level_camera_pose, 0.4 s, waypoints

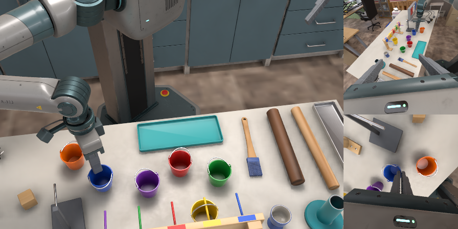R -202 820 466, 5 99 -9, -49 10 86, 5. L 384 523 659, -61 61 -51, -62 4 78, 128. Camera 881, 0 79 62, 100 0 0
R449705367505599491451510586005 L596631415439561449438504578128

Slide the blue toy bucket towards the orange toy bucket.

R448707369505600492448510585021 L596631414
